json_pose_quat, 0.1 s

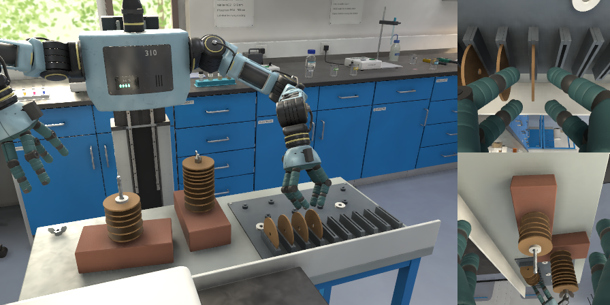R 522 -231 224, 7 37 -93, -99 17 0, 112, tips 19 -66 131, 19 66 131, -19 66 131, -19 -66 131. L 599 325 84, 53 0 -85, 0 100 0, 24, tips 19 20 131, 19 -21 131, -19 -19 131, -19 19 131. Base. Camera 1255 -88 534, -87 28 -39, 31 95 0
{"right": {"position": [0.522, -0.231, 0.224], "rotation": [0.148, -0.632, 0.750, 0.123], "gripper": 0.112, "thumb": [0.019, -0.066, 0.131], "index": [0.019, 0.066, 0.131], "middle": [-0.019, 0.066, 0.131], "ring": [-0.019, -0.066, 0.131]}, "left": {"position": [0.599, 0.325, 0.084], "rotation": [0.273, -0.001, 0.962, 0.000], "gripper": 0.024, "thumb": [0.019, 0.020, 0.131], "index": [0.019, -0.021, 0.131], "middle": [-0.019, -0.019, 0.131], "ring": [-0.019, 0.019, 0.131]}, "base": [0.000, 0.000, 0.000]}

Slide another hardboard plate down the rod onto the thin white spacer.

{"right": {"position": [0.522, -0.230, 0.224], "rotation": [0.148, -0.632, 0.750, 0.122]}, "left": {"position": [0.607, 0.324, 0.071], "rotation": [0.274, -0.001, 0.962, 0.000], "gripper": 0.017, "thumb": [0.019, 0.016, 0.131], "index": [0.019, -0.017, 0.131], "middle": [-0.019, -0.014, 0.131], "ring": [-0.019, 0.014, 0.131]}}
